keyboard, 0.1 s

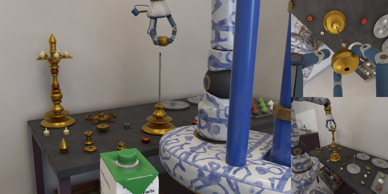R 60 69 1211, 10 99 12, 62 -15 77, 51, tips 0 -29 144, 33 15 146, -33 13 145. Base. Camera 443, 0 24 97, 100 0 0

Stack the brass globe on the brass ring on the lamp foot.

> a3 f5 w3 x15
